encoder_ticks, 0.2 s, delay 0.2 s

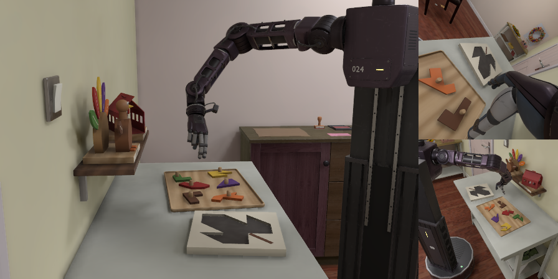R joints -33 93 -13 86 -30 34 72, 341 -455 167, 9 -12 -99, 54 84 -5, 81, tips 13 -11 103, 20 89 104, 5 90 105, -8 33 56, -18 33 50. Torso joints 827. Base. Camera 1326 472 489, -73 -65 -21, -67 75 0
1677,3109,1905,3032,1710,2433,2868,81,13,-11,103,20,89,104,5,90,105,-8,33,56,-18,33,50,827,0,0,2048

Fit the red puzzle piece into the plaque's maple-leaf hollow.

1716,3167,1777,2989,1856,2388,3124,81,13,-10,103,20,89,104,5,90,105,-9,33,56,-18,32,51,825,0,0,2048
